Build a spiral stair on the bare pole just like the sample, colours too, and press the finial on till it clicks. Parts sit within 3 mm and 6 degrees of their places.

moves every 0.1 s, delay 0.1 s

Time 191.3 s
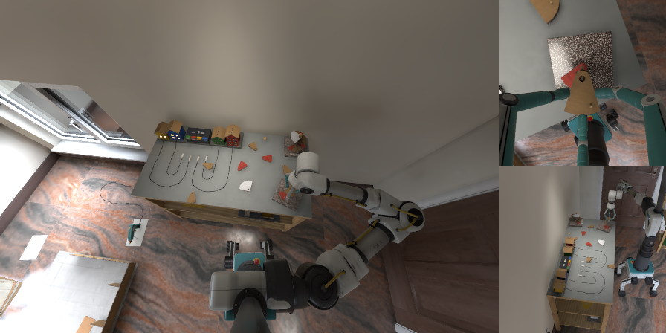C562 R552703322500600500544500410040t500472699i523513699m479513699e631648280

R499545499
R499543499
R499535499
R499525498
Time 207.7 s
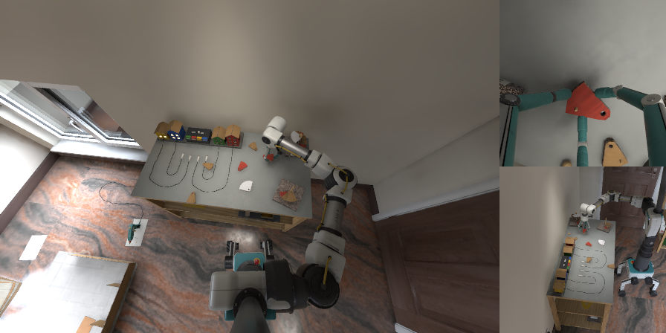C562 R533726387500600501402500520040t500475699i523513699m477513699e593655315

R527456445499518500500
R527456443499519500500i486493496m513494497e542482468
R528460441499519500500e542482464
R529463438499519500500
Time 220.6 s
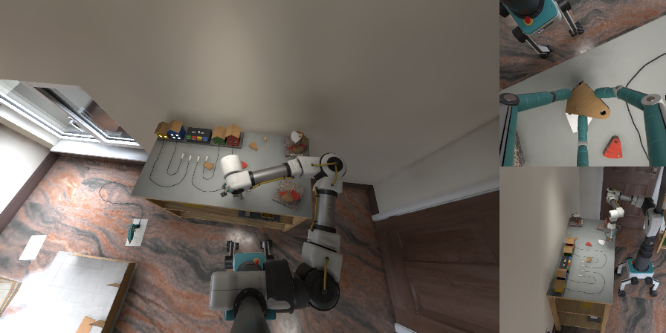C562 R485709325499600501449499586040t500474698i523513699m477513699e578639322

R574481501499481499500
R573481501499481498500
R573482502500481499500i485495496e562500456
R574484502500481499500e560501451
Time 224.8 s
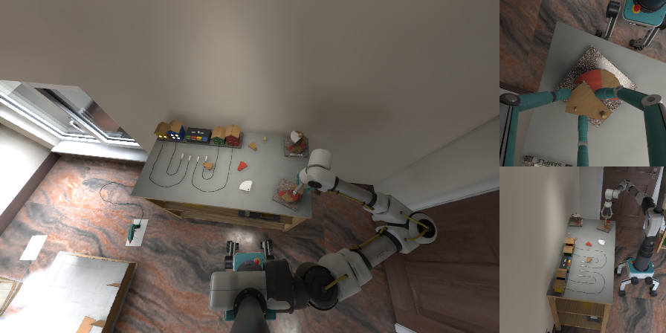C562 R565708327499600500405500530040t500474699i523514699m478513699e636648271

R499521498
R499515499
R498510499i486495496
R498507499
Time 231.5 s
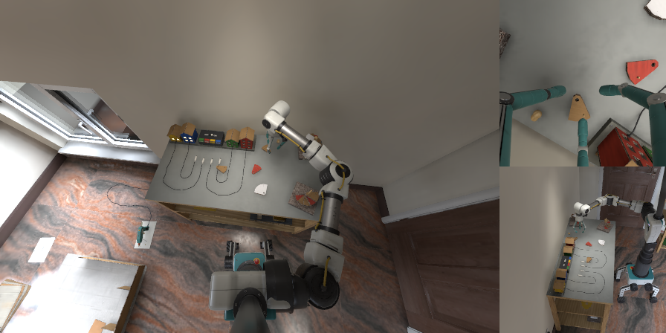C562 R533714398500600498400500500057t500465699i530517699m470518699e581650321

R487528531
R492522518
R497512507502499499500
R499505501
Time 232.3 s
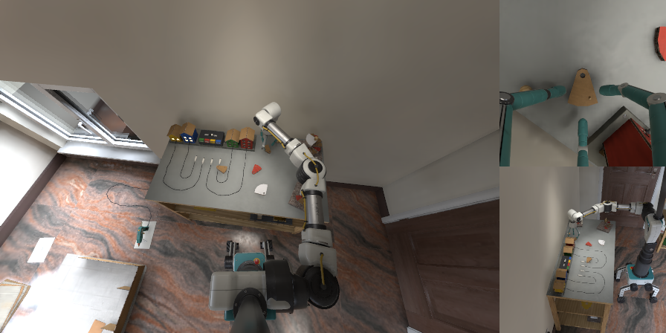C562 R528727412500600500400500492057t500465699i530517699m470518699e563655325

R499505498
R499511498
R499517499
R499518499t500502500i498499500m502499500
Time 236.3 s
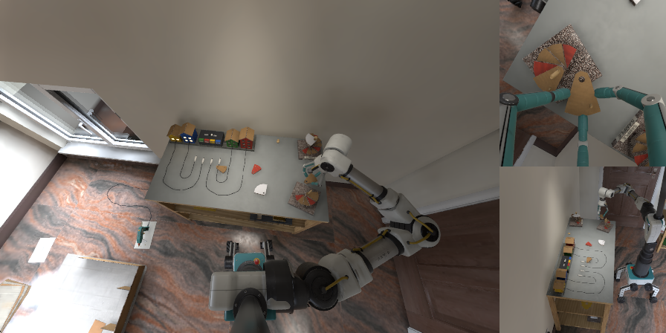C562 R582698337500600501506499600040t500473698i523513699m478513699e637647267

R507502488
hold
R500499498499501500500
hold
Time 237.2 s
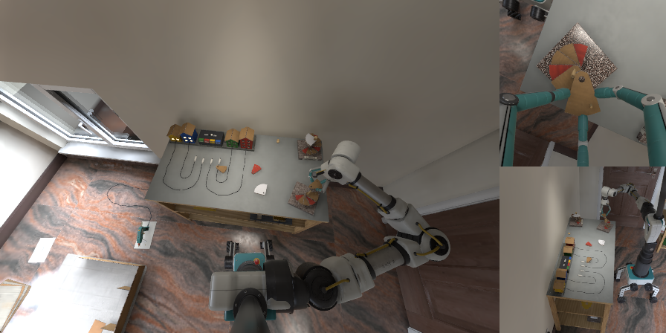C562 R586699331500600500519500598040t500473698i523513699m478513699e640648260

hold
R499498500
hold
hold
hold
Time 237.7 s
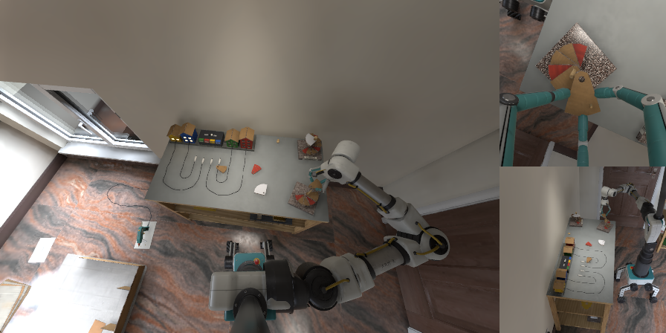C562 R586699331500600500519500598040t500473698i523513699m478513699e640648260

R501499494
R502500489500502500500
R503500487
R503500489500502500500
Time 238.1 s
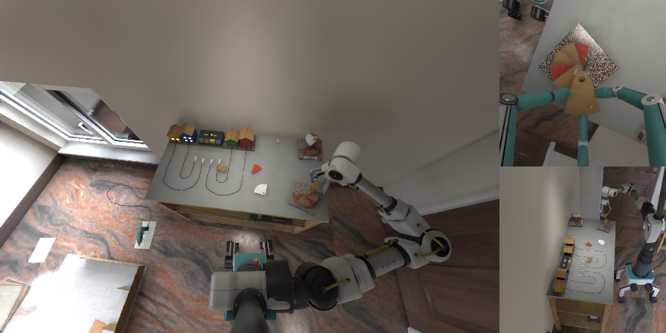C562 R587699329500600500520500598040t500473698i523513699m478513699e640648259

R501500493
R500501496
R499502498
R499504499
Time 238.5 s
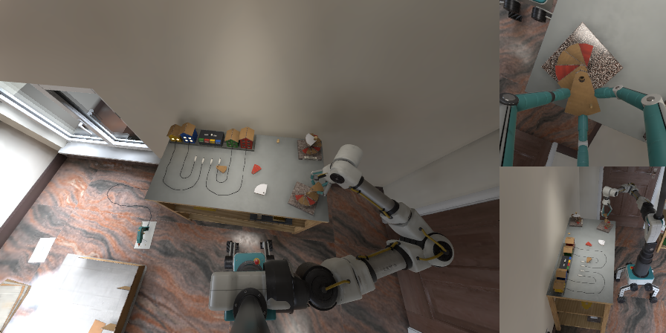C562 R588700327500600500521500598040t500473698i523513699m478513699e641649256

R499505499
R499504499m510492496
R499502499
hold
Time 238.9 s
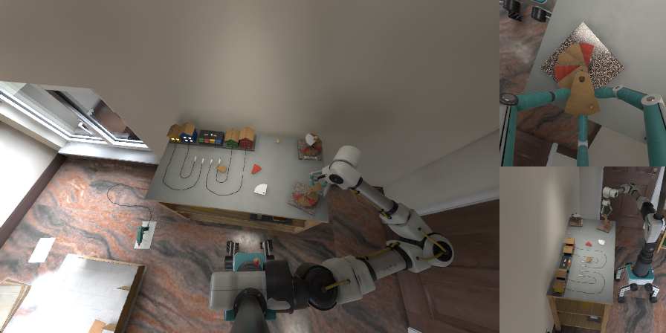C562 R588702327500600500521500598040t500473698i523513699m478512698e641649256

hold
Rm511494497
hold
R499500499
R499509499
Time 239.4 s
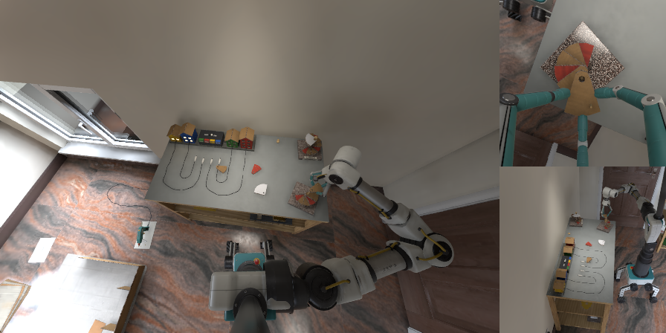C562 R588702327500600500521500598040t500473699i523513699m478513698e641649256

R499518499
R499523499
R498522499501499500500
R498518499
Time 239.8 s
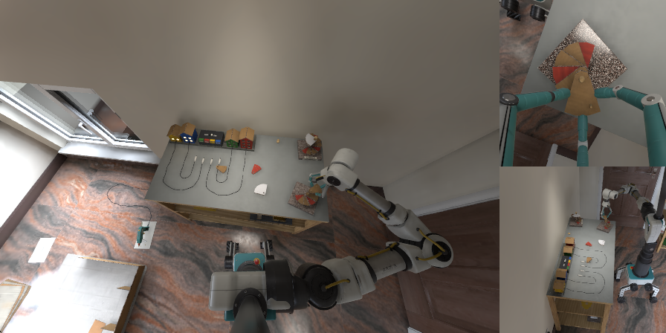C562 R588707328500600500521500598040t500473699i523513699m478513698e641650255

R499514499
R499510499500500500500
R499507499
R499506499e501498497
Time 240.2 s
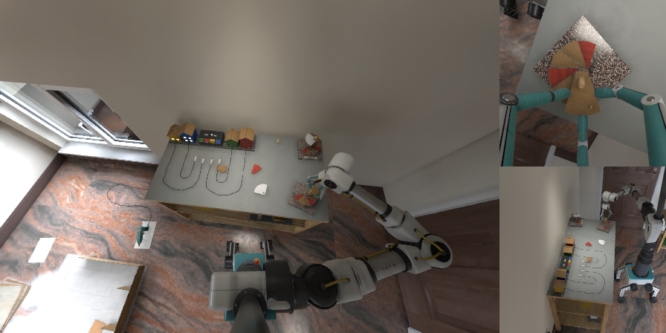C562 R588713328500600500520500598040t500473699i523513699m478513698e641651254

R499505499500499500500
R499503499
hold
hold
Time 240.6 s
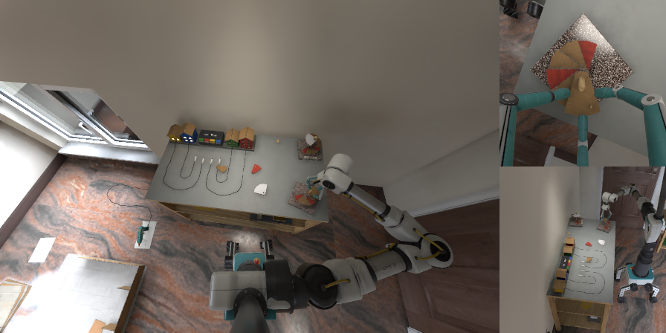C562 R588716328500600500519500598040t500473699i523513699m478513698e642651254

hold
R499498499
R499497499t500507498i490494497m507495498
Rt500502499i497498499m503498499
Rt500499500i501500500m499500500
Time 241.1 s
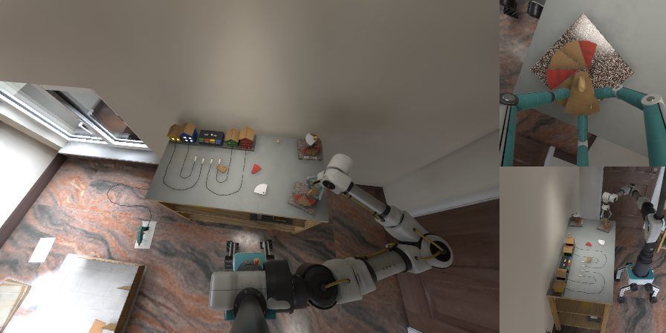C562 R588716328500600500519500598040t500473698i523513699m478513698e642651254

Rt500499500i501501500m499501500
Rt500499500i501501500m499501500
Rt500498500i502501500m498501500
hold
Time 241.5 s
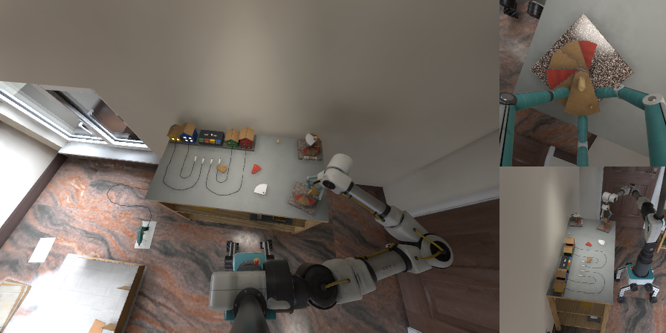C562 R588715328500600500519500598044t500471698i525514699m476514698e642651254

Ri502501500m498501500
R499496499t500497501i503502501m496502501
R499487499t500496501i504503501m495503501
R498477499
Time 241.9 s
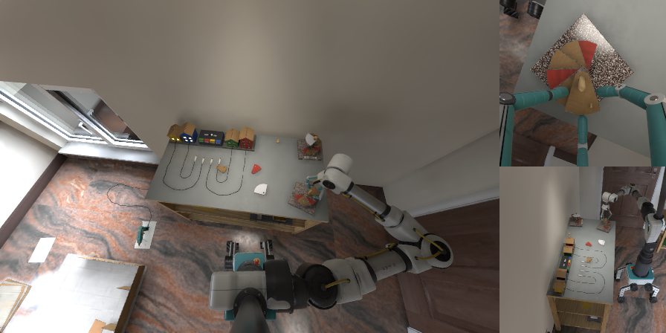C562 R588715328500600500519500598050t500468699i527515699m473515699e642651254

R498467499
R497462500
R491464504500498499500
R480469511500496500500
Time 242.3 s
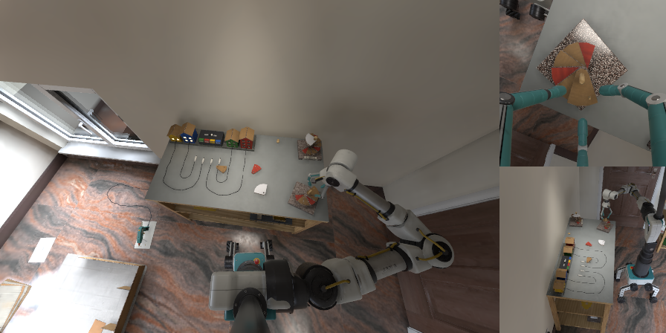C562 R587706328500600500519500598057t500465699i530517700m470517699e641649255

R464481520500493500500
R450491528500490500500e480491550
R440501533500488500500
R436506536500488500500
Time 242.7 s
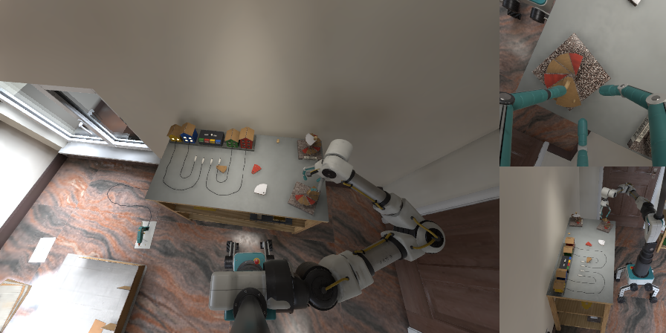C562 R577698334500600500512500599057t500465699i530517700m470517699e637647268

R435513536500487500500
R436518536500486500500
R437523534501486500500
R439526534501486500500e457509547
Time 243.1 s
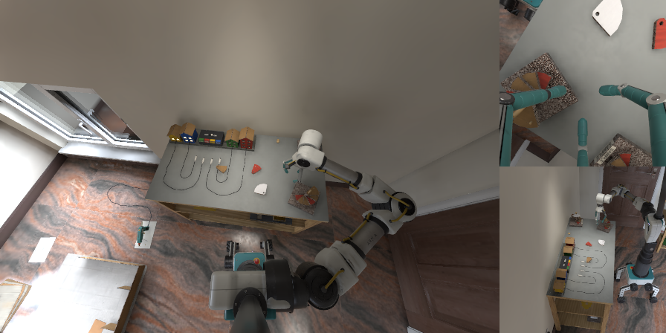C562 R555703347500600499496501600057t500465699i530517700m470517699e624646290

R439528533501486500500e456510543
R439528534501486501500e452511541
R439528534501487501500e451514537
R441527533502487501500e450514533
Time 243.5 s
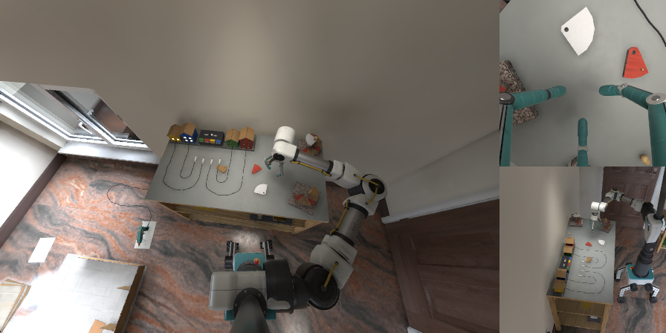C562 R534712359500600499479501598057t500465699i530517700m470517699e608649306

R447526529502488500500
R455524524501489500500
R469520517501493500500
R482517509
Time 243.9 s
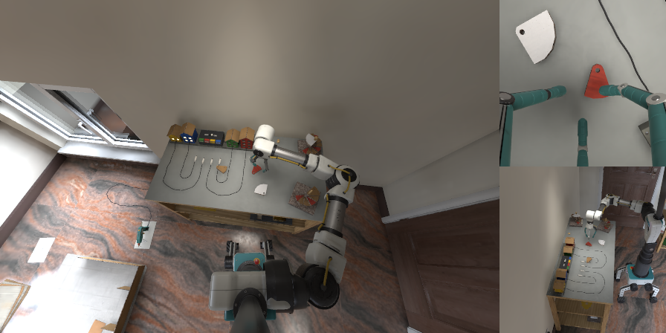C562 R516722370501600499464501593057t500465699i530517700m470517699e590654317

R492510503
R497504500
hold
hold
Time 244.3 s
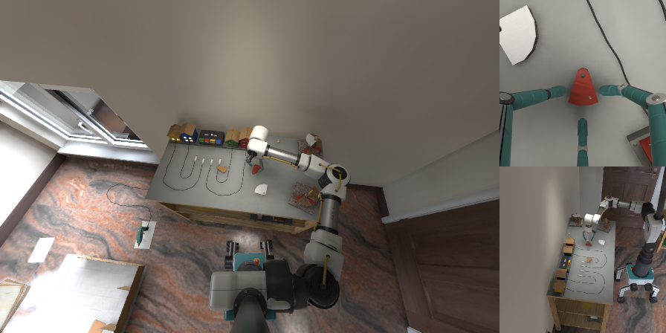C562 R511726373500600500462500592057t500465699i530517700m470517699e586656319

R500499499
hold
hold
R499505499
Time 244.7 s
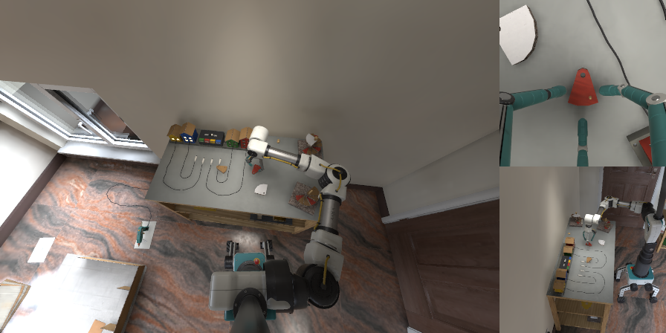C562 R511727373500600500462500592057t500465699i530517700m470517699e586656319

R499512499
R499518499
R499518500t500503500i497498500m502499500
R499515499t500508500i495497500m507496500
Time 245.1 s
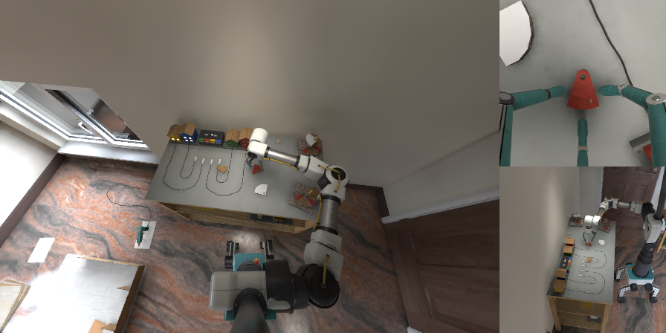C562 R511731373500600500462500592057t500465699i530517700m470517699e586658319

R500511499t500505500m509495500
R500507499t500505500i495497500m504498500
Rt500501500i499499500
R499501499t500505499i494496498m505497498
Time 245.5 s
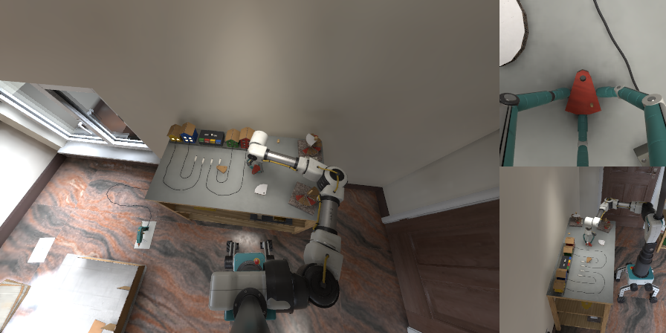C562 R511735373500600500462500592043t500472700i525515700m477513700e586661319

Rt500509498i489493497m511494497
Rt500511497i486492496m513492496
hold
Ri487492496
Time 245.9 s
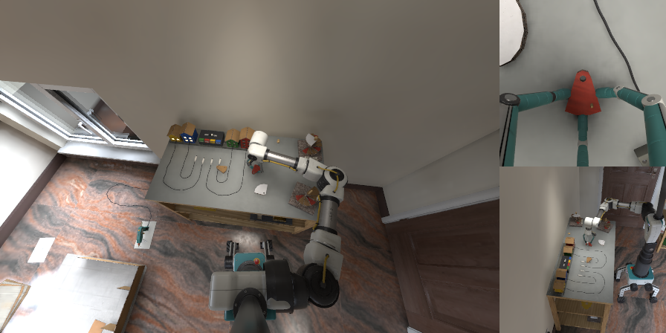C562 R511736373500600500462500592040t500474699i524514699m479512699e586661319

R499497499i487491496
R499488499
R502477497e504487499
R512466492
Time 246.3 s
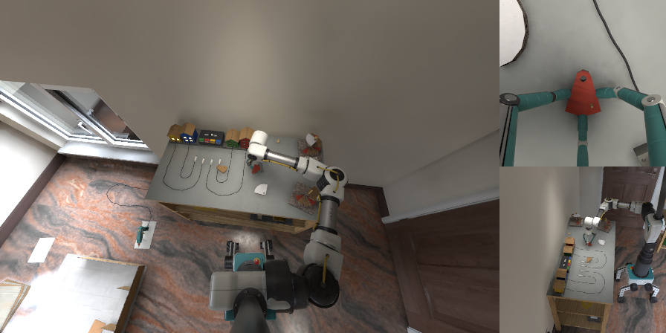C562 R511734373500600500462500592039t500474699i523514699m478512699e586661319

R526461484500499500500
R541461476
R551463471500499500500
R556464468500499500500
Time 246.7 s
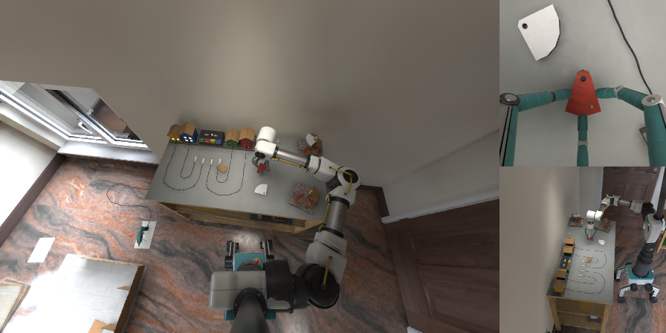C562 R521721367500600500461500592039t500474699i523514699m478512699e594655315

R557464468e550484464
R558464467499498500500e549484460
R558464467i488490496m512494497e545485458
R559467466e543490455
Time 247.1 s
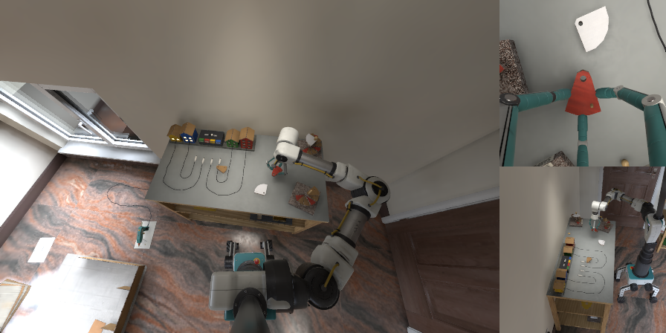C562 R542709356499600501459499591039t500474699i523514699m478512699e612649302

R559471466499499499500e540491452
R560477465
R560483466499498499500
R556490468
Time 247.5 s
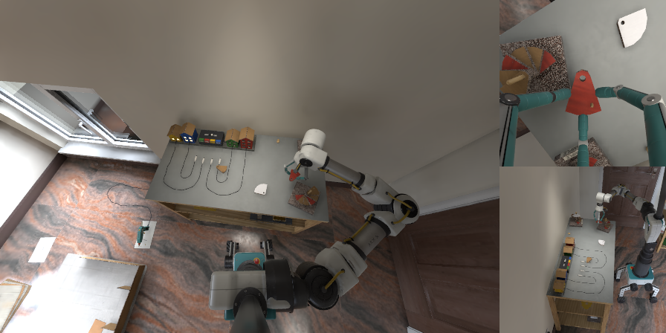C562 R563700345500600501458499591039t500474699i524513699m479513699e627646286

R548496472
R535500479
R523502486
R511502493
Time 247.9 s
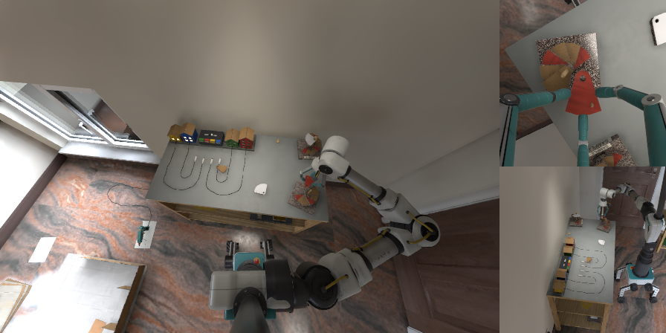C562 R579699336500600500457499590039t500474699i524513699m479513699e636647269

hold
hold
hold
R503499496
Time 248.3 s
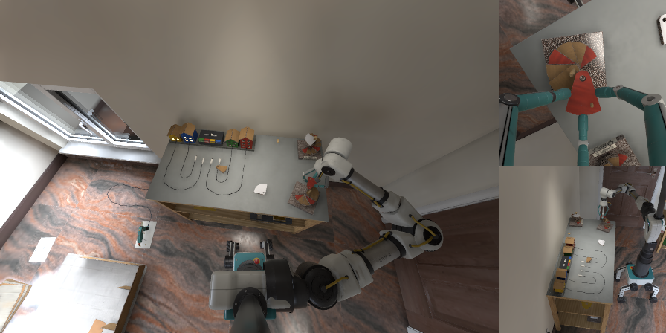C562 R581700335500600500457500590039t500474699i524513699m479513699e637648266

R507499492
R509499490500501500500i486492496m511492497
R508499491
R505500495
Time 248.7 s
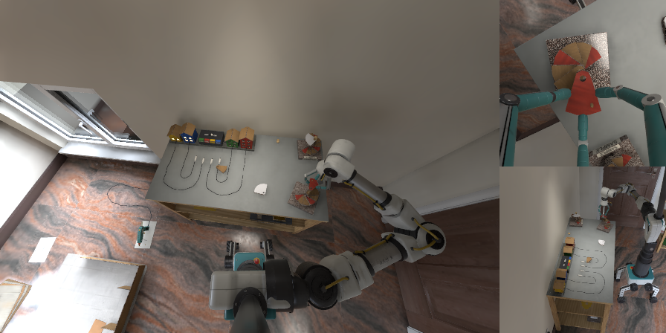C562 R583700333500600500458500591039t500474699i524514699m479512699e639648264

R502501498
R500503499
R499504499i488490496m512494496
R499504499
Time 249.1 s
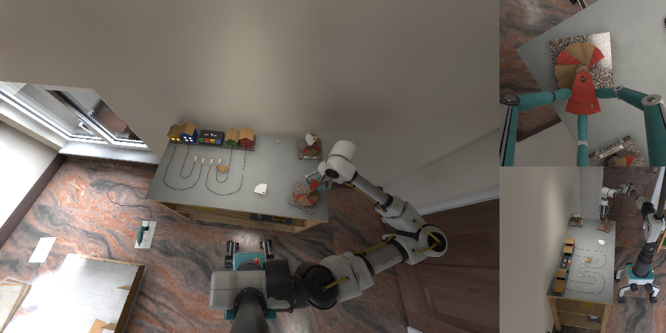C562 R585701333500600500458500591039t500474699i523514699m479512699e639648262

R499504499
hold
hold
hold
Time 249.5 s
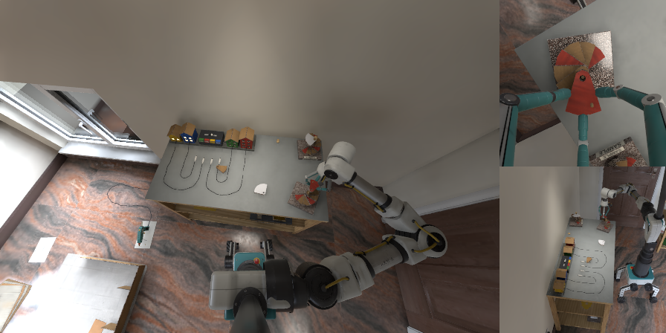C562 R585702333500600500458500591039t500474699i524513699m479513699e639649262

R499509498
R499518498500501500500i486491496m510493497
R499522498
R498519499
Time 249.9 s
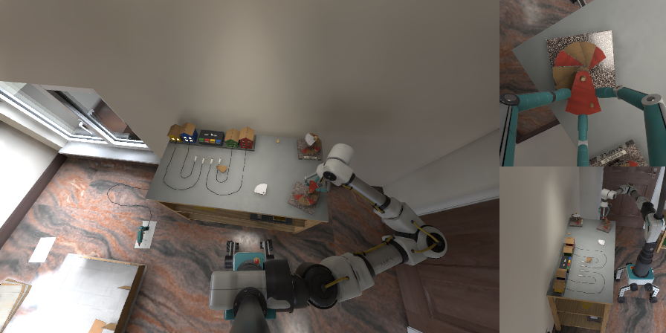C562 R585707332500600500458500591039t500474699i524514699m479512699e640650261

R498514499
R498510499
R499507499
R499506499
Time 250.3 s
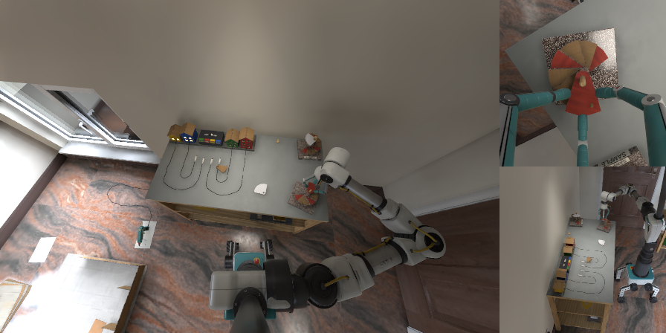C562 R584712332500600500459500591039t500474699i524514699m479512699e640651260

hold
R499501499
hold
hold
R499498499
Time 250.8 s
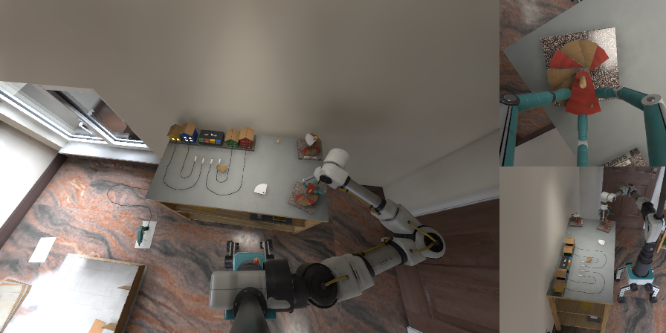C562 R584713332500600500459500591039t500474699i524514699m479512699e640652260

R499497499t500507498i491493497m509495497
R499496499t500502499i497498499m503498499
Rt500499500i501500500m499500500
Rt500499500i501501500m499501500
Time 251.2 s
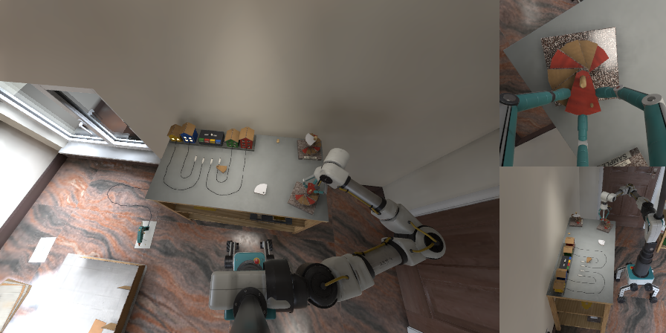C562 R584713332500600500459500591041t500473699i524514699m478512699e640652260

Rt500499500i501501500m498501500
Rt500498500i502501500m498501500
Rt500497500i503501500m497502500
Ri502501500m496502500
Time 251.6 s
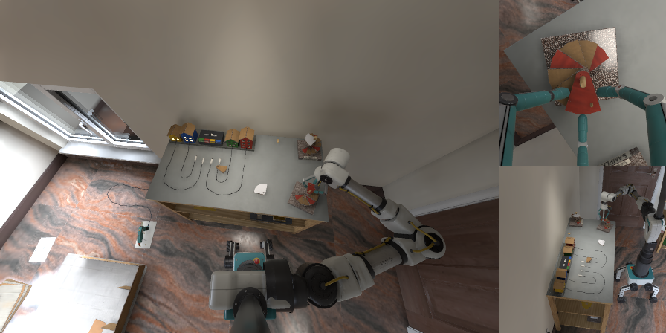C562 R584713332500600500459500591046t500470699i527515699m476514699e640652260

Rt500498500
Rm498501500
R499497499t500496500i503502500m497502500
R499488499
R499477499m497502500
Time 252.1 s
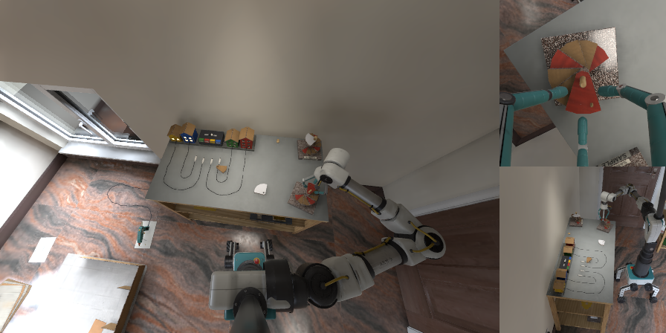C562 R584713332500600500459500591053t500467699i529517699m472516699e640652260

R497467500t500493500i506503500m494504500
R492464500500501500500t500488500i510506500m489506500
R478470504500505500500t500487500i512507500m488507500e493490519
R462480508500509500500e487489531
